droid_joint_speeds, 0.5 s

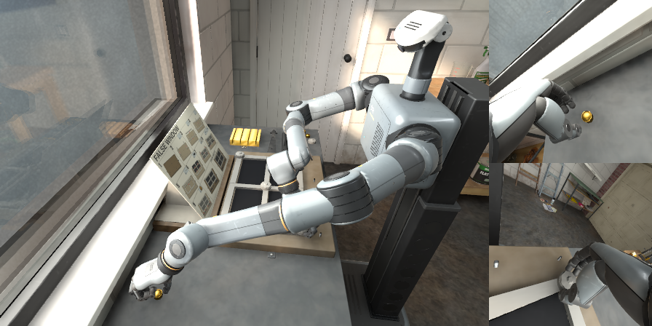R joints 70 13 -71 96 97 -66 -46, 340 213 30, -2 1 -100, -70 72 2, 37, tips 17 18 123, 26 71 125, 6 71 125, -14 43 57. L joints 79 65 -107 63 85 -27 43, 734 477 20, 2 0 -100, -97 -26 -2, 33, tips 17 -22 123, 26 -72 125, 6 -71 125, -13 -40 67. Torso joints 670. Base. Camera 437 860 718, 12 -81 -57, -99 -13 -1

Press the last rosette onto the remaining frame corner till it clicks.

[-0.01, 0.24, 0.12, 0.25, 0.06, -0.08, 0.08, 0.44, 0.000, -0.017, 0.000, 0.003, 0.022, 0.001, 0.000, 0.021, 0.001, 0.000, -0.001, 0.009, -0.02, -0.07, 0.03, -0.10, 0.08, -0.02, -0.09, 0.66, 0.000, 0.000, 0.000, 0.000, 0.000, 0.000, 0.000, 0.000, 0.000, 0.000, 0.000, 0.000, 0.000, 0.000, 0.000, 0.000]
